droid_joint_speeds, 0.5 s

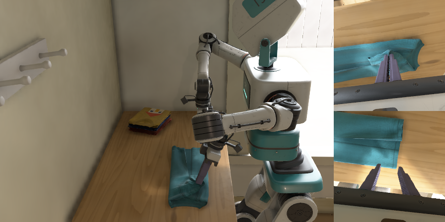R joints 113 38 -123 132 -89 65 -91, 316 -147 81, 1 0 -100, 0 -100 0, 52. L joints 101 37 -124 143 -128 74 115, 331 148 49, 35 0 -94, 0 100 0, 3. Torso joints 333. Base. Camera 329 1361 887, 9 -91 -40, -100 -8 -4

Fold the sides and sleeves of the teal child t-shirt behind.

[0.00, 0.00, 0.00, 0.00, 0.00, 0.00, 0.00, 0.60, -0.01, 0.00, -0.01, 0.01, -0.04, 0.01, 0.02, 0.97, 0.000, 0.000, 0.000, 0.000]
